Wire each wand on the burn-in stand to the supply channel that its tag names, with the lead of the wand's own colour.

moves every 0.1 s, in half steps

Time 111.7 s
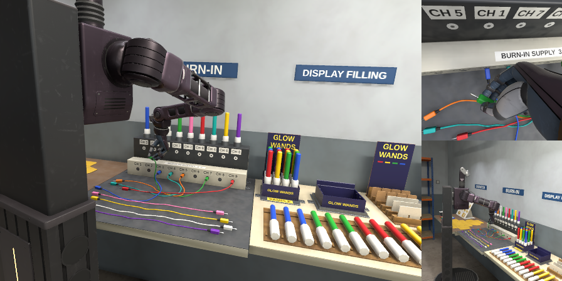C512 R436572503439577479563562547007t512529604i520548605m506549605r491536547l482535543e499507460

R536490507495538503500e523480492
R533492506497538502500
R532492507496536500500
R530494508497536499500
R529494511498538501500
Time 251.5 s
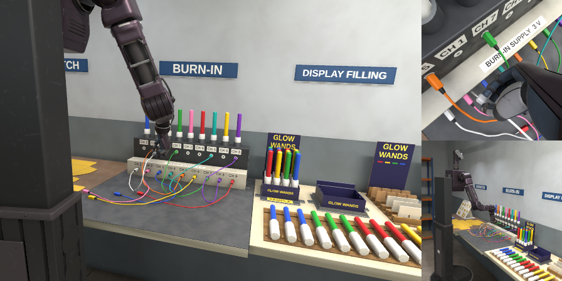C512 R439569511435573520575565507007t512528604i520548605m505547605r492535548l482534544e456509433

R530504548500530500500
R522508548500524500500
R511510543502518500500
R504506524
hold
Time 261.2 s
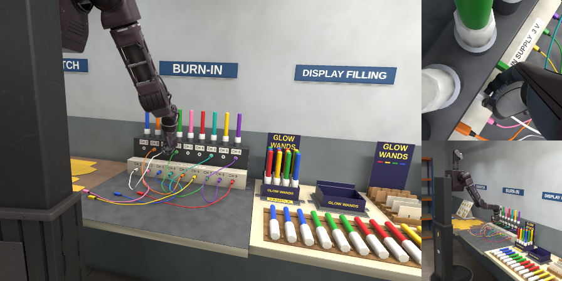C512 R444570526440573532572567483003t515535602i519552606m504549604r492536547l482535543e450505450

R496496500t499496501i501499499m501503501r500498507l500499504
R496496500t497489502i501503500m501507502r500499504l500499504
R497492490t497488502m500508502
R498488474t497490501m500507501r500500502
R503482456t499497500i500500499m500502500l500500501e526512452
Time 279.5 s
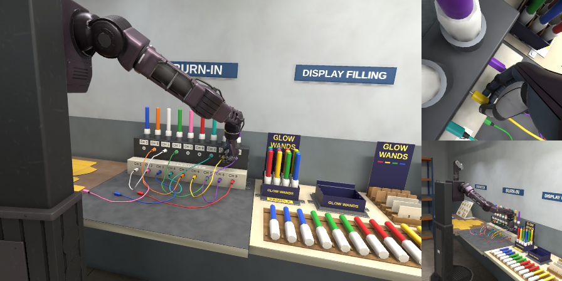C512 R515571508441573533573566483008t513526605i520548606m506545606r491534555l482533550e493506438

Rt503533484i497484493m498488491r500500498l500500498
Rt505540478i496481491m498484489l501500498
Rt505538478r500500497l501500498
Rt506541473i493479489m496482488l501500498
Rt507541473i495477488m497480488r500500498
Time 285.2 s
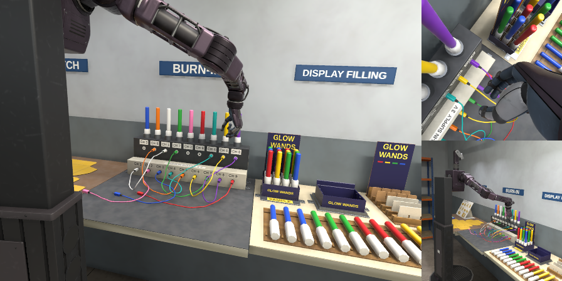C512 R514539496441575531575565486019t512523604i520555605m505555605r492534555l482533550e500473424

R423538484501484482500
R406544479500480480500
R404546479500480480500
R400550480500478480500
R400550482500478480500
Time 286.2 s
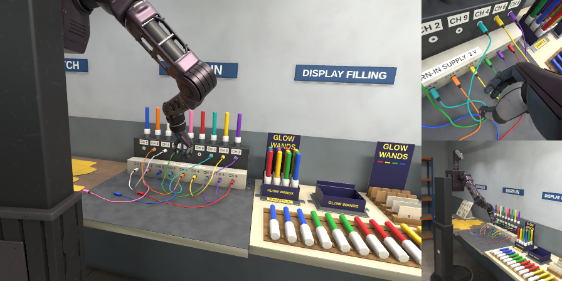C512 R465564485463592514592534520019t512523604i520555605m505555605r492534555l482533550e485493416

R400540480503468486500e454540502
R398538480505466488500e454540498
R398534480505464490500e452538498
R400530480505462492500e454532500
R406528481504464494500e458526499
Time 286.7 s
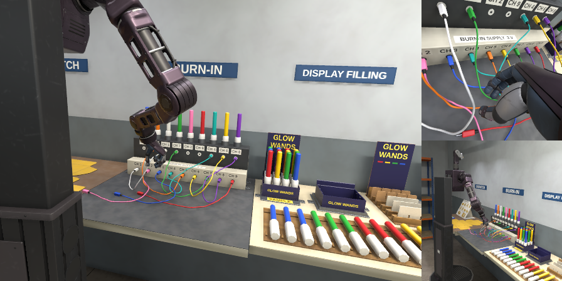C512 R439574480470595507584522550019t512523604i520555605m505555605r492534555l482533550e473503416

R410526481504464494500e460524501
R410524481504462496500e462522503
R410524481506462496500e462520505
R410524481506462496500
R412522483504464496500
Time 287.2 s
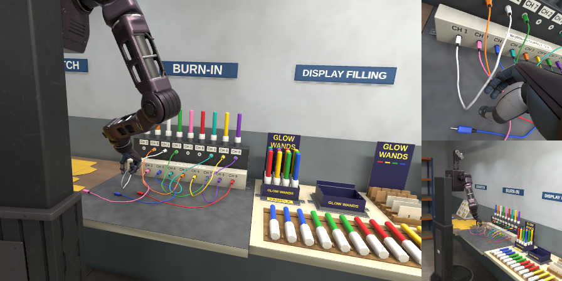C512 R418580475473596502565516574019t512523604i520555605m505555605r492534555l482533550e462509417

R412522483504464496500
R410522483504462496500
R412522483504462496500e457514515
R418520482504466498500e459510517
R425518484504468498500
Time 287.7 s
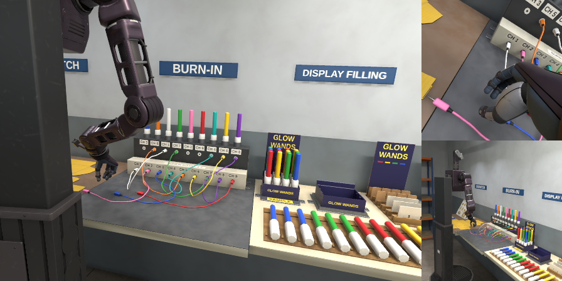C512 R393587470478598497535511593019t512523604i520555605m505555605r492534555l482533550e449514420

R443514488504476498500
R463508493502486498500
R484504497500494500500
R496502500500498500500
hold
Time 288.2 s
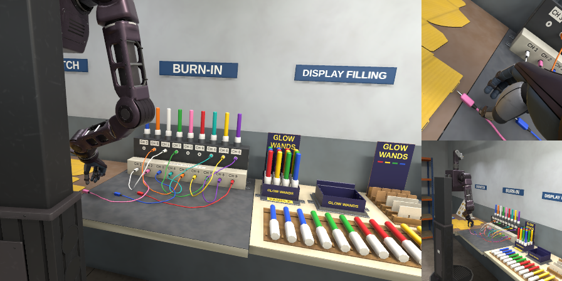C512 R384589468480598496523509597019t512523604i520555605m505555605r492534555l482533550e444515421

hold
R498500500
hold
hold
hold
R498502502
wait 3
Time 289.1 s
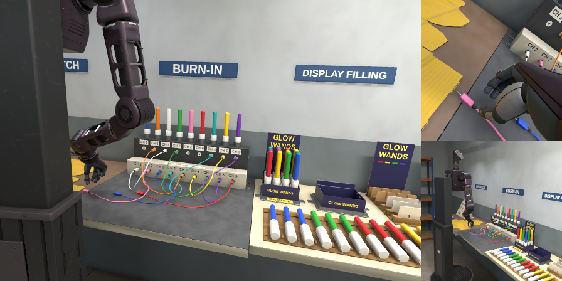C512 R384589468480598496523509597019t512523604i520555605m505555605r492534555l482533550e444515421

R490512503t500498500i500502500m500502500
R480526504
R474534506
R474536506
R480532506
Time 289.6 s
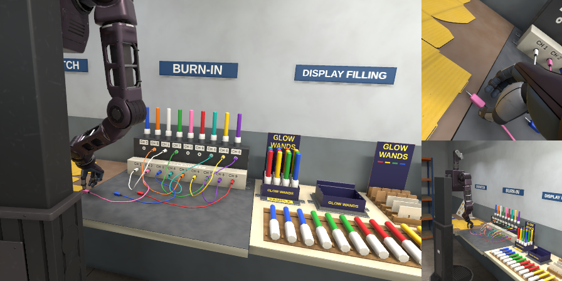C512 R380596469480598496523509597023t512521604i520557605m505557605r492534555l482533550e436515423

R488526503
R496514500498500500500
hold
R500502500500500500500
Rt500506500i500497500m500495500
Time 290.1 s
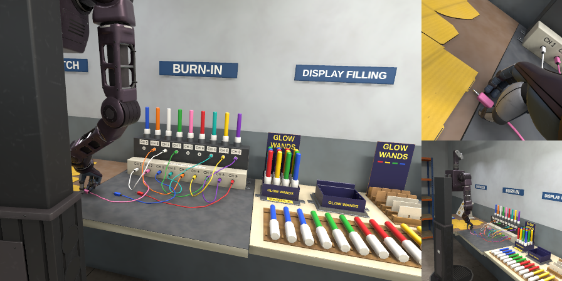C512 R379599469479598496523509597023t512521604i520557605m505557605r492534555l482533550e432516424

hold
Ri500496500
Rt500505500i500496500m500495500
Rt500504500m500495500
Rt500504500i500496500m500495500
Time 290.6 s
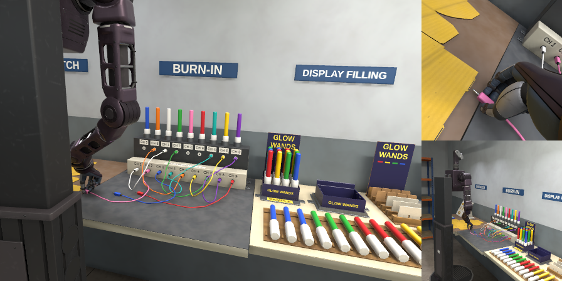C512 R379600469479598496523509597011t512528605i520552605m505550605r492534555l482533550e432516424

Rt501503499i499500500m500499499
Rt501510497i499497499m500497498r500500499l501500499
Rt502516494i498494498m500494497r500500497l501500498
Rt502517493i499492497m499492496
Ri499491497m499491496l501500498
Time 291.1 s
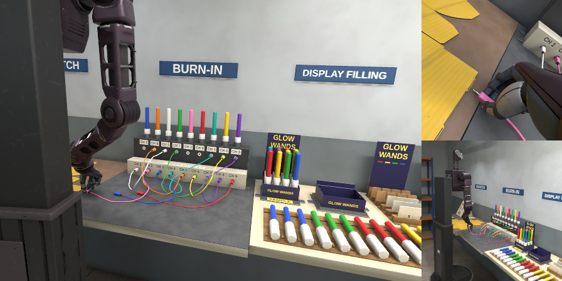C512 R379600469479598496523509597007t513531604i520552605m505550605r492534553l482533548e432516424

Rr500500498l500500498
Rt501515494r500500498
Rr500500498l500500498
hold
R498496500r500500498l500501498
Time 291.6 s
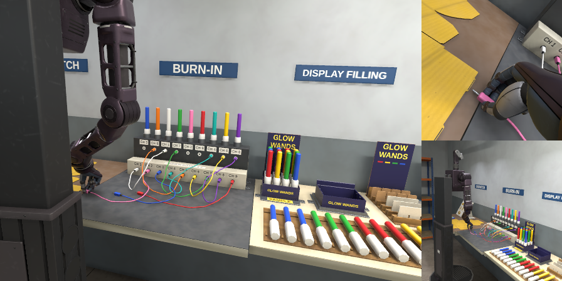C512 R379600469479598496523509597007t512531604i520551605m505550605r492533551l482533546e432516424

R500476502498506502500
R508456503494512504500e534500497
R527446512489522507500r500501498l500501498
R550444522487528509500
R569454531485532511500
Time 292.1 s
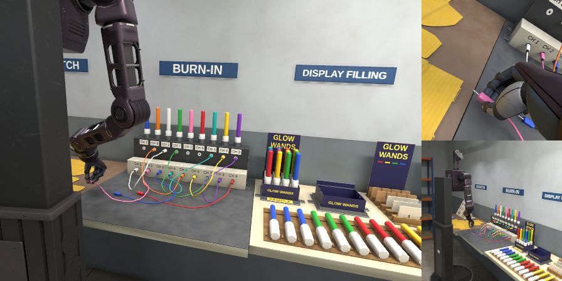C512 R384589471474596492536517592007t512531604i520551605m505550605r492534548l482535543e442515423

R579466534485534511500
R583472536485534511500r499501500e561484509
R583472536485532511500
R583472538485532511500
R585472538485534511500
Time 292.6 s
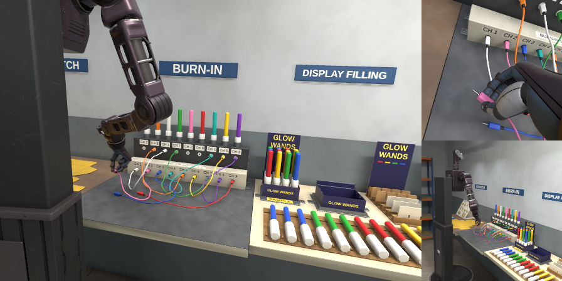C512 R406580481460591489559534573007t512531604i520551605m505550605r491535548l482535543e457511424

R585474536485534511500r500501499
R583476534487534511500e547476512
R585478534489534511500e547474510
R585480536491534511500e543476509
R587482535493536513500t502516494e539476507
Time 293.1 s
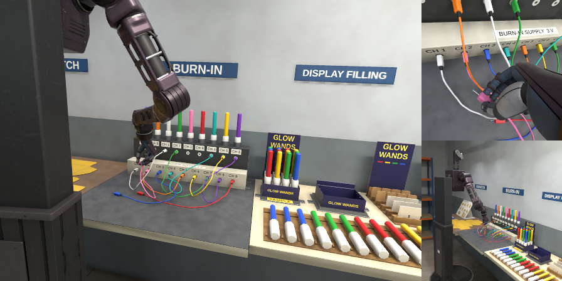C512 R429574490448585494573549547007t512531604i520551605m505550605r491536547l482535543e470505427

R585484534495534512500
R587486533497536512500
R583486532497536512500
R583488532499536512500
R583490532501536510500
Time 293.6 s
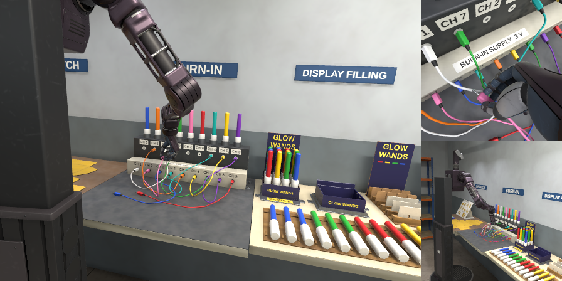C512 R452570500438578510578559520007t512531604i520551605m505550605r491536547l482535542e477499428

R581492532501536510500
R577494534501534510500
R563498539503530510500
R545504543503524508500
R527508544500516504500
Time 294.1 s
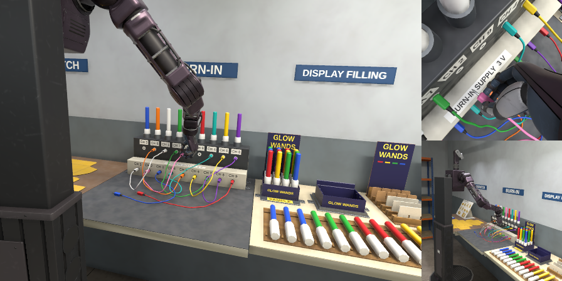C512 R470569510436571529574567499007t512531604i520551605m505550605r491536547l482535542e478497434

R515510541500510502500
R506506526500506500500
hold
hold
hold
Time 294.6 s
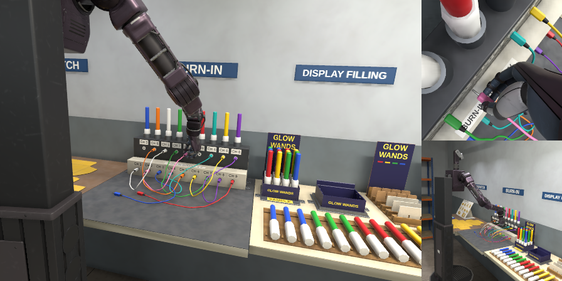C512 R473570516437571532573568495007t512531604i520551605m505550605r491536547l482535542e475498440

hold
hold
hold
R498498498
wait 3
R500500506498500500500t503520492i498491497m500490495
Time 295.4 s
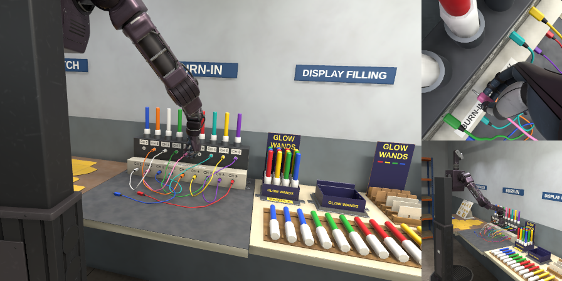C512 R473570516437571532574568495007t512531604i520551605m505550605r491536547l482535542e475498440

R501500514498498500500
R501498518i498490496
R501498516m499489495
hold
R498498504t503520491i499490497
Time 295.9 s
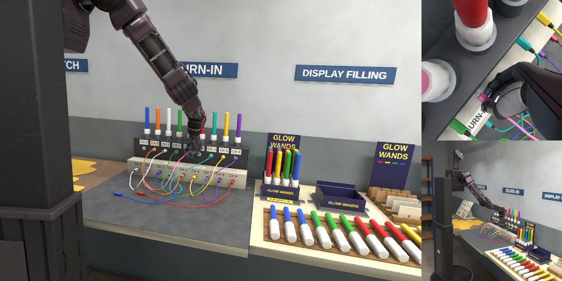C512 R473570519437571531573568495007t512531604i519551605m506550605r491536547l482535542e473497444

hold
hold
R501498510t503522490
R501498514i498489496m499488494
R499498512t504523490
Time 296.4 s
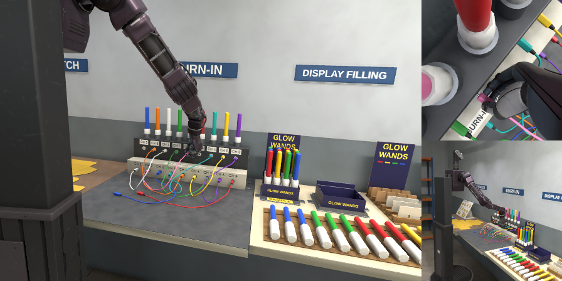C512 R474570520437571531574568495007t512531604i520551605m506550605r491536547l482535542e472497446

hold
hold
R498498502t503518493i499492497m498490496
R498498500500502500500t501506498i500497499m499497499
R498500498498504500500t500499500i500501500m500501500
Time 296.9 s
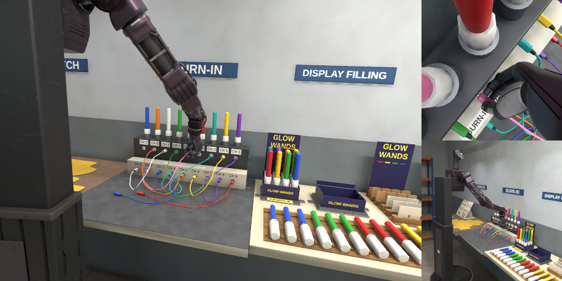C512 R474570520437571531574568494007t512531604i520551605m506550605r491536547l482535542e472497445

R496500496496506500500t500497500i500503500m501503500
R493502489494512498500t500497500i500504500m501504500
R491506483492514499500
R491504487494510500500t500497500i499500500
Ri500499500r500500501l500500501
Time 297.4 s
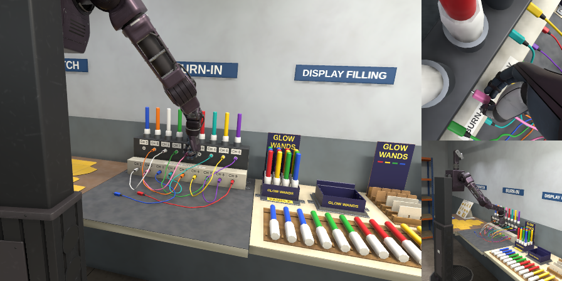C512 R473571518440573533572567484016t511526604i519555605m507555606r491536547l482535543e472498444

Rt501498500m499500499r500497503l500498504
Rt501504500i501496500m498494499r500498509l501498507
Rt501504500i500496500
Ri500495500m499495500
Rt500503500i500495500m500496500
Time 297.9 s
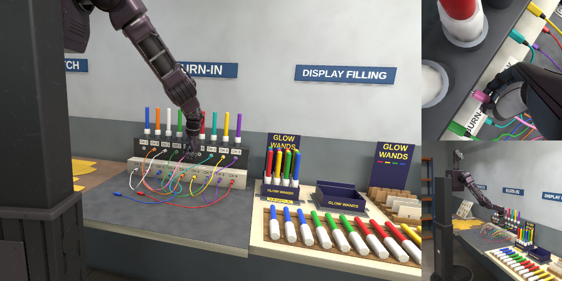C512 R473571518440573533572567484009t512528604i520551606m505549605r491534556l482533550e472498444

Rt500498500i500500499m500496500
Ri500501499m500495500
R498498498t502519493i498490496m499493496r500500499
Rt505537480i496480492m499486491r500500497l500500498
Rt505534482i497483493
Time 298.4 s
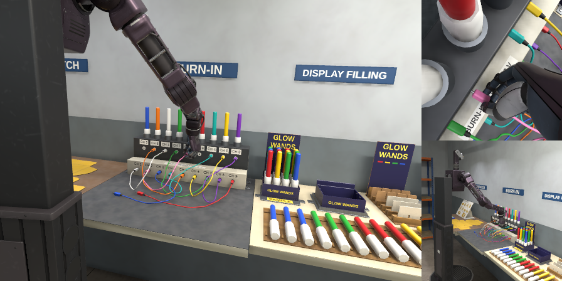C512 R473571517440573533572567484004t513530604i521548605m504546605r491534554l482533549e472498444

Ri496482492l501500498
R498498502t506536478i494480491m500483489r500500498l501500498
R497496508t507540473i492478489m499480487r500500498
R497494512i495476488r500500498l500500498
R497492516t509542469i495474486m499478485r500500498l500500498
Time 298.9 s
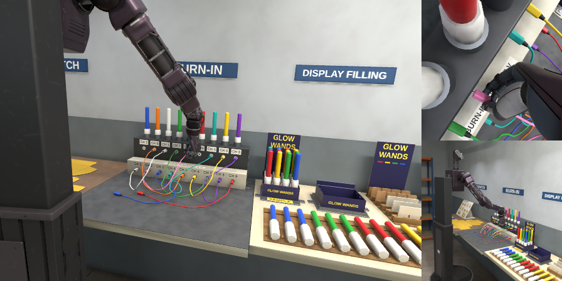C512 R473571518440573532572567483004t512531603i521549605m505546605r492533551l482533546e472497445

R498492524t509544466i493472485m498476484r500500498
R496492530r500500498l500501498
R497490534i493472484m498476483r500501498
Rt510544466i493471484m498475483
R499490532
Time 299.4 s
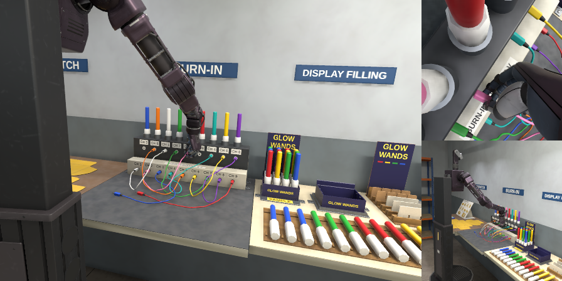C512 R473571518440574531572567482003t511532603i520549606m505547605r492534548l482534544e471497448

hold
Ri493470483m498474482r500501499l500501499
hold
hold
R495490535
R495490537
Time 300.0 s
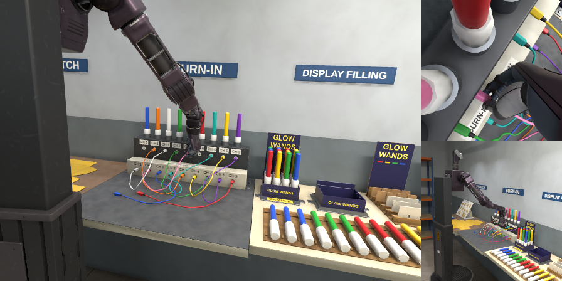C512 R473571519440574531572567482003t511532603i520550606m505547606r492535547l482535543e470497449

R495492535t510544466r499501499
R495488535
hold
hold
R495492518t509541471i494472485m499476484r500500501l500500501
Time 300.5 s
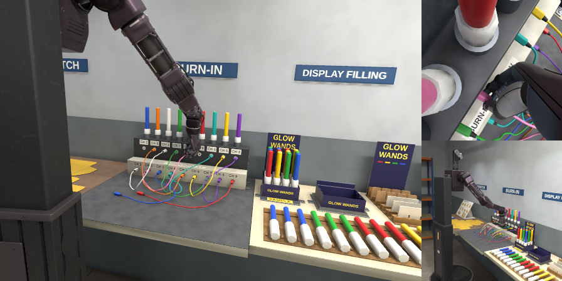C512 R472571520440574531572566482003t511533603i520550607m505547606r491536547l482535543e469496450

R494496502t505525488i497484493m500488492r500499503l500500502
R494496502t502500500i499499498m501502498r501498507l501498505
R496494500t501491501i500505499m500508499r500499504l501498506e513496489
R497488482t500490501i499505499m500508500
R499484456502498498500t500489501i499503499m499506500r500500502l500500503
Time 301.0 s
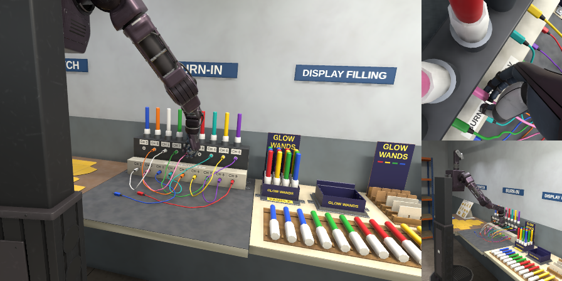C512 R472570517440573533573567484018t513525604i520557606m506555605r491534552l482533549e473497444

R497478432500490496500t500496501
R488476425500480496500m499500500l500500501
R473486436502472494500i500499500m500499500r500500502
R458500455501466490500t500501500
R451506466501462488500m501499500
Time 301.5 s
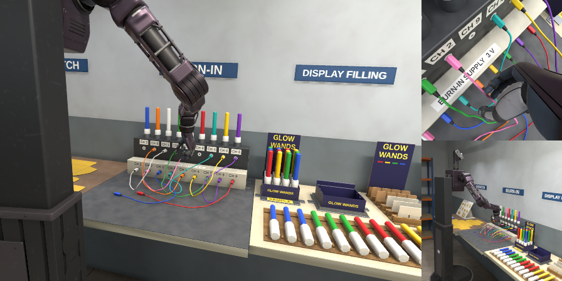C512 R467566501439576522578562499021t513523605i520556605m505556605r492534555l482533550e481496428

R447510468501462490500
R447512466503462490500
R449510466505462488500
R449514464505464486500
R447516464507464485500
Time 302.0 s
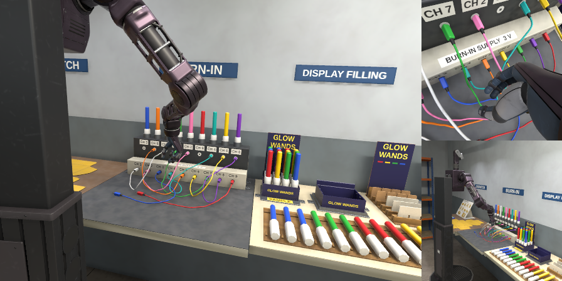C512 R453570491445584503580551531020t513523605i520556605m506555605r492534556l482533550e481497423

R447520464509466485500
R445520462511466485500e491510483
R447522462511466485500
R447524462513466485500
R447526464515468485500
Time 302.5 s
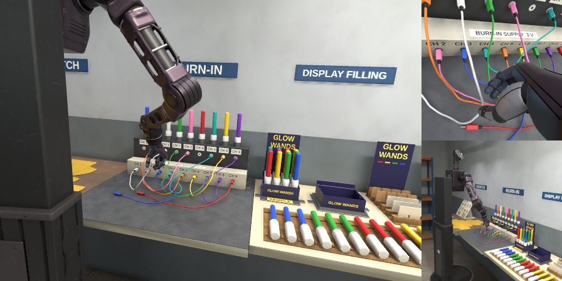C512 R439576481458591497572535560020t513523605i520556605m506555605r492534556l482533550e477500418

R447526464515468483500
R447526462515468483500
R447528460517468485500
R445530460517470485500
R447530462517470483500
